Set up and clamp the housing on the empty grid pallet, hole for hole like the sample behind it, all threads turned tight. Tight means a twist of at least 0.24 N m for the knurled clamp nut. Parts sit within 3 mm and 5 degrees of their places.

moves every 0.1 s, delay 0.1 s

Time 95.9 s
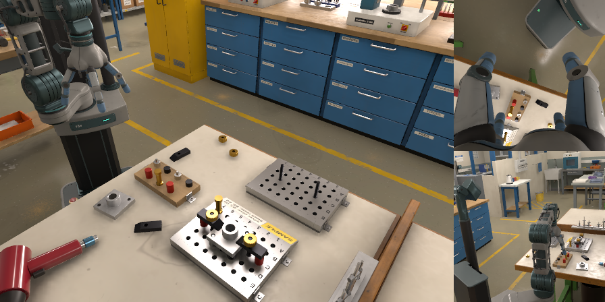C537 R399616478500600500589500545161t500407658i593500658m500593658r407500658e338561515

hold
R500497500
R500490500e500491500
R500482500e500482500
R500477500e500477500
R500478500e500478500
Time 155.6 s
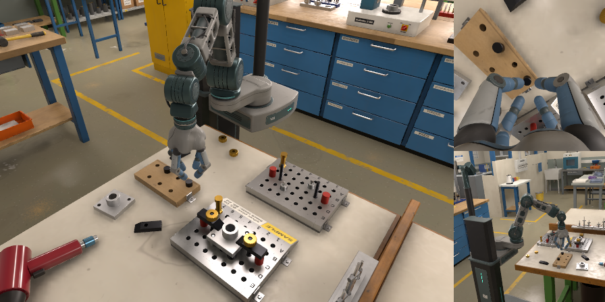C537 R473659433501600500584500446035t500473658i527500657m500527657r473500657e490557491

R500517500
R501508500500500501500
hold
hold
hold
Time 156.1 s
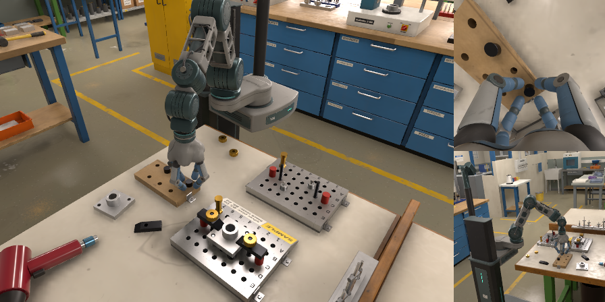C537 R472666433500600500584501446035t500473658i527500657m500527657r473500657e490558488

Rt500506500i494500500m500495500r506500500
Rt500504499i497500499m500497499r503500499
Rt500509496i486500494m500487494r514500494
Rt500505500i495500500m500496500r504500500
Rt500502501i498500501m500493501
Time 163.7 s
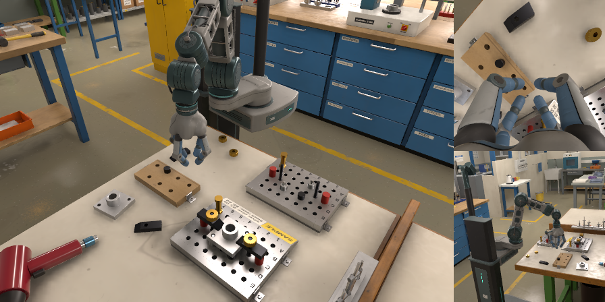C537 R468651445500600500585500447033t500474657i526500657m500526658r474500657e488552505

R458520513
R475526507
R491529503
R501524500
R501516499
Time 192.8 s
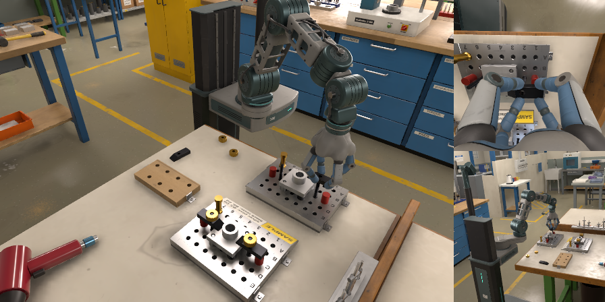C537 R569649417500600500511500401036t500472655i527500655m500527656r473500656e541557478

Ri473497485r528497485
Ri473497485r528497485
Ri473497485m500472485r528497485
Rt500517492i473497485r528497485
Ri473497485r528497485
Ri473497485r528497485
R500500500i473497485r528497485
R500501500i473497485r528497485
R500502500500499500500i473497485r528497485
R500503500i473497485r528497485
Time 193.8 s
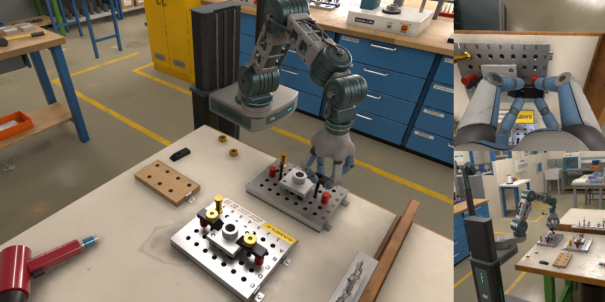C537 R569649417500600500511500401036t500473655i527500655m500527656r473500656e541557478

R500504500i473496485r528497485
R500504500i473496485r528496485
R500504500i473496485r528496485
R500504500i473496485r528496485
R500504501i473496485r528496485
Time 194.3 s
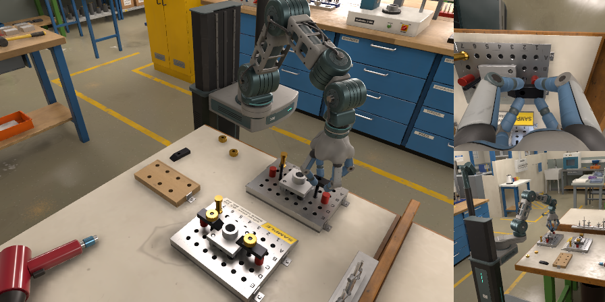C537 R569652417500600500512500401036t500473655i527500655m500527656r473500656e541558477

R500505501i473496485r528496485
R500505500i473496485r528496485
R500504500i473496485r528496485
R500504500i473496485r528496485
R500504500i473496485r528496485
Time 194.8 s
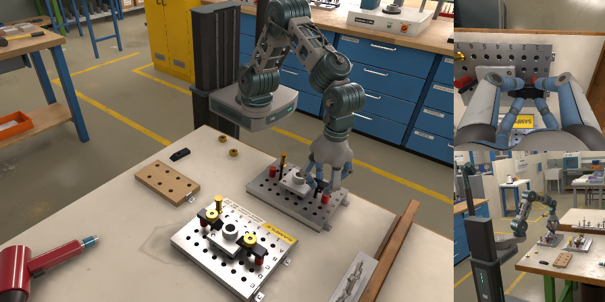C537 R569654417500600500512500401036t500473655i527500655m500527656r473500656e542558477

R500505500i472496485r528496485
R500504500i472496485r528496485
R500504500i472496485r528496485
R500504500i473496485r528496485
R500504500i472496485r528496485
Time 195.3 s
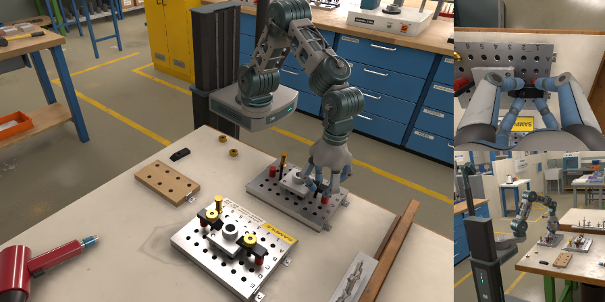C537 R569657417500600500512500401036t500473655i527500655m500527656r473500656e542559475

R500503501i472496485r528496485
R500501501i472496485m500473485r528496485
Ri472496485r528496485
Ri472496485r528496485
Rt500513495i479497490m500479490r521497490
Rt500504498i493499497m500493497r508499497
R500500500t500499500i501500500m500501500r499500500
Rt500497500i503500500m500503500r497500500
R500499500t500496500i504500500m500504500r495500500
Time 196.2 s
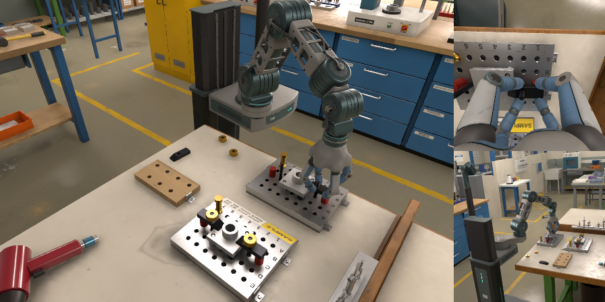C537 R569658417500600500512500401040t500470656i530500656m500530656r471500656e542559475

R500498500t500492501i508500501m500508501r491500501
R499496500t500490501i509500501m500510501r490500501
R500489500t500494501i507500501m500507501r494500501
R498481501t500498501i503500501m500503501
R487478508
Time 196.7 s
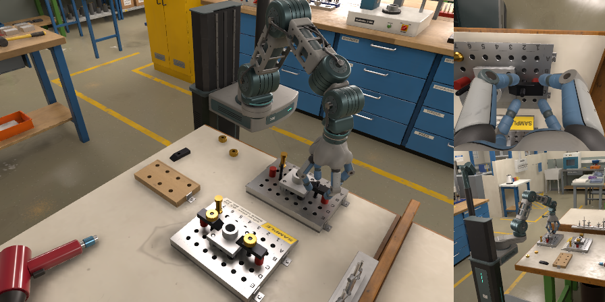C537 R569653418500600500512500401059t500461657i539500657m500539657r461500657e541558477

R472481516
R458487523500501500500
R451492528500502501500
R448496530500502501500e466490532
R447498530501502500500
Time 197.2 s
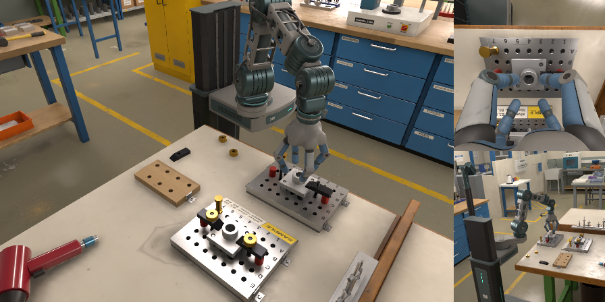C537 R548647429500600499509499400059t500461657i539500657m500539657r461500657e527551492

R446500530501502500500
R448500530501502500500
R448500530501502500500
R447500530501502501500
R447500530500502501500
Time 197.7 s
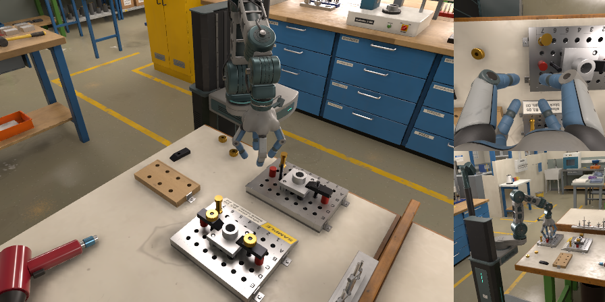C537 R519647445500600499506499400059t500461657i539500657m500539658r461500657e512549510

R448499531500503501500
R447499531501503500500e482501529
R447500530501502500500e483501525
R447501529501502500500e487501522
R448501530501502501500e489501519
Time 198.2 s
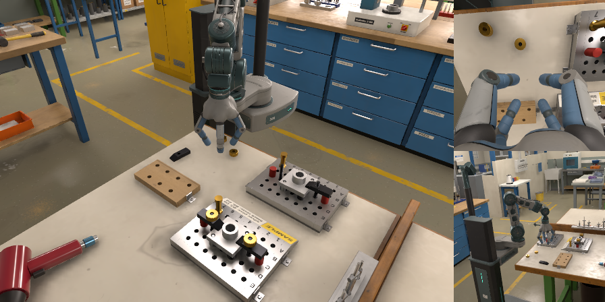C537 R491647461500600499502499400059t500461657i539500657m500539658r461500657e503550525

R448504530500502501500
R449510529500502501500
R453521527501502501500
R459530523501502501500
R472535515500502500500
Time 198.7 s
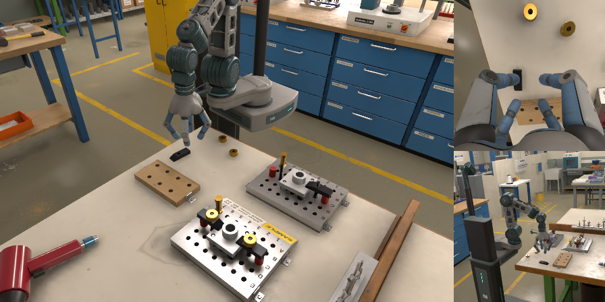C537 R465655476500600500499500400059t500461657i539500657m500539658r461500657e495549527

R486534508
R496525503
R500516500
R500507500
hold
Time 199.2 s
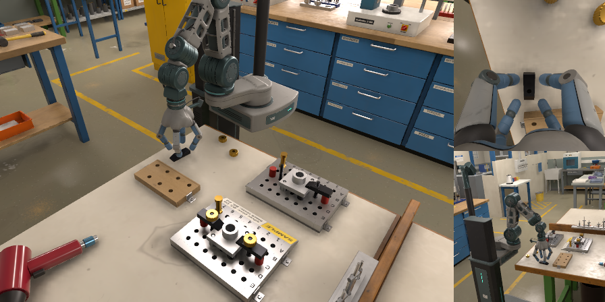C537 R461667478500600500497500400059t500461657i539500657m500539658r461500657e489550520

hold
R501506500i499500500m500499500
R501513500t500504499i494500498m500494498r505500499
R500513500t500501500i499500500m500499500r499500500
R500509500500501501500t500503499i495500499m500495499r505500499
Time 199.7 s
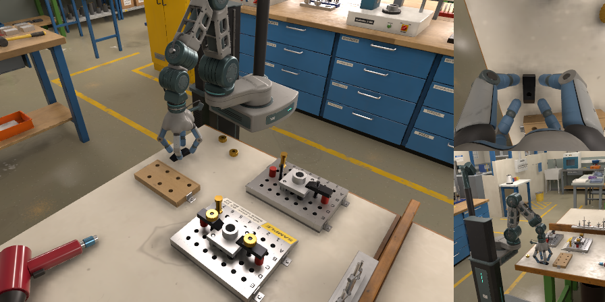C537 R461671478500600500497500400053t500464657i536500657m500536657r463500657e487550517

R501505500t500499501i502500501m500502501r499500501
R501502500
hold
hold
Rt500511500i489500500m500489500r511500500
Rt500506498i492500498m500491498r509500498
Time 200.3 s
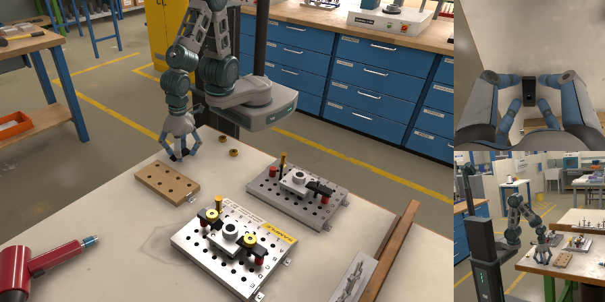C537 R461672478499600500497500400053t500464658i536500658m500536658r464500658e487551516

Rt500505500i496500500m500496500r504500500
Rm500495500r502500500
Rt500509497i488500496m500488496r513500496
Rt500518492i474500488m500475488r526500488
Rt500523489i466500482m500467482r533500482
Ri469500483m500468482
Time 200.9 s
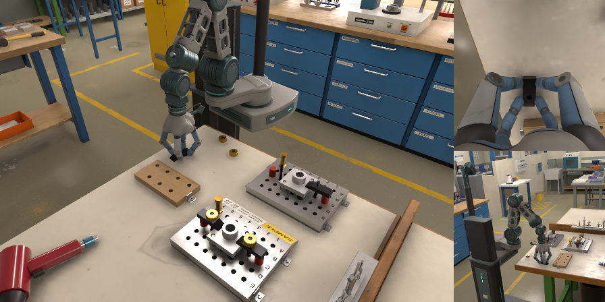C537 R461672478499600500497500400036t500472656i528500656m500527657r472500657e487551516

R500493500500497500500t500520491
R500482500500493500500t500519491
R503467499500488500500
R507453497501482500500
R514447493501478500500e519500535
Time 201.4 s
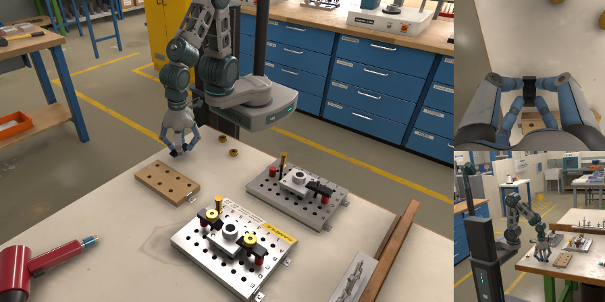C537 R462662478499600500510500400035t500473656i527500656m500527656r473500656e493549526

R524447488500475500500e516502530
R535454484500473499500e513502521
R545465479501472499500e508502509
R551478475501472500500
R555489473501472500500
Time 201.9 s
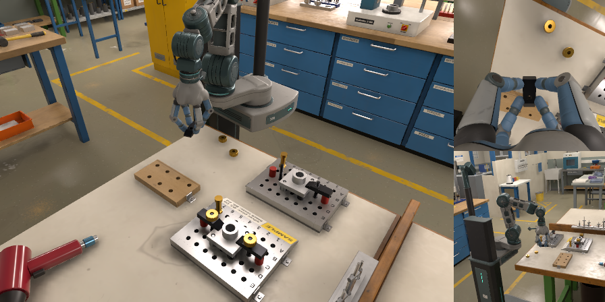C537 R479639470499600500554501416035t500473656i527500656m500527656r473500656e499550535

R557496473501472499500
R557499473500472499500
R556500473500473499500
R556500473500473499500
R556501472500473500500
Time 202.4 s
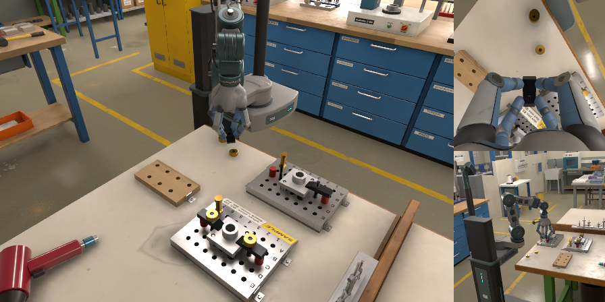C537 R509637456499600501588501453035t500473656i527500656m500527656r473500656e503550522

R556502473500473500500
R554506474500474499500
R551511476499476499500
R539516481499480499500
R523519489499485499500
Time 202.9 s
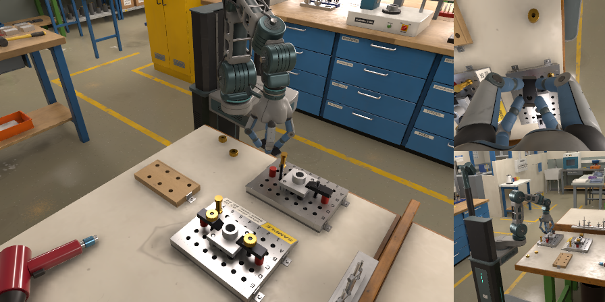C537 R537641442499600500600501499035t500473656i527500656m500527656r473500656e514550503

R509519496499491499500
R501515500500496500500
R499508500
R499503500
hold
